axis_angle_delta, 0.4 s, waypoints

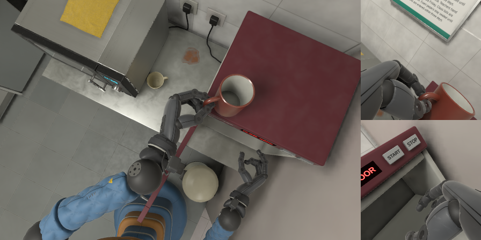R 575 -410 1128, 93 21 -30, 22 -98 0, 20, tips 21 19 124, 26 75 125, 6 35 96, -12 37 101. L 692 -214 1386, 44 -83 -33, -88 -48 2, 0, tips 22 -38 123, 24 -50 120, 6 -34 96, -12 -36 101. Camera 587 -163 1896, 11 1 -99, 12 -99 0

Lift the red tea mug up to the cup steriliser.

right position: 0.0 0.1 0.0; rotation: -0.76 -0.38 0.52 0.1; gripper: 2.0; thumb: 0.0 0.0 0.0; index: 0.0 0.0 -0.1; middle: 0.0 0.0 0.0; ring: 0.0 0.0 0.0
left position: 0.6 -1.0 -0.3; rotation: -0.58 -0.77 0.28 0.8; thumb: 0.2 -2.1 -0.9; index: -0.1 1.4 -0.8; middle: 0.0 -0.1 0.3; ring: 0.0 0.0 0.0
